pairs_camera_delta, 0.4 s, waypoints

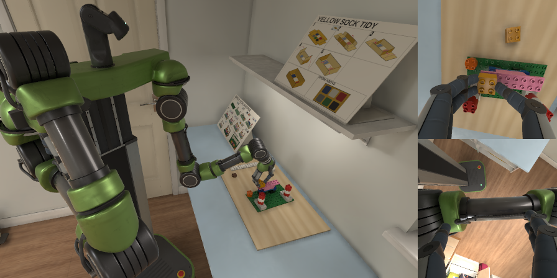R -311 49 480, -2 84 54, 76 36 -54, 126, tips 0 -75 146, 12 74 147, -12 74 147. L 273 225 1168, -7 85 52, 93 -14 35, 25, tips 0 20 144, 12 -22 147, -12 -22 147. Base. Camera 1699, 2 -84 -54

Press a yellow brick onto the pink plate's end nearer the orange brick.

R: position x=+0 y=+0 z=+0 rotation rx=+0.0 ry=+0.0 rz=-0.1 | L: position x=-1 y=+8 z=+5 grip=-15 thumb thumb_x=+0 thumb_y=-26 thumb_z=-11 index index_x=+0 index_y=+22 index_z=-9 middle middle_x=+0 middle_y=+22 middle_z=-9 | base forward=+0 left=+0 turn_left=+0.0
